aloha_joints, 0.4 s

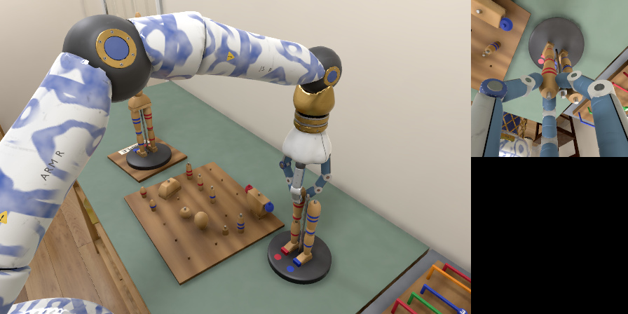R joints -29 49 -41 69 29 74 80, 615 64 181, -4 -2 -100, -1 -100 2, 18, tips 0 -18 145, 14 8 146, -15 8 146. Torso joints 591. Base. Camera 204 -283 624, 48 67 -56, 81 -59 -1
[-0.505, 0.854, -0.710, 1.211, 0.513, 1.298, 1.396, 0.13, 0.000, -0.018, 0.145, 0.014, 0.008, 0.146, -0.015, 0.008, 0.146, 0.591, 0.000, 0.000, 0.000]

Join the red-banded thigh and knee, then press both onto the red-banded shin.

[-0.505, 0.858, -0.708, 1.214, 0.514, 1.291, 1.395, 0.02, 0.000, 0.002, 0.135, -0.010, -0.006, 0.129, 0.011, -0.006, 0.128, 0.591, 0.000, 0.000, 0.000]
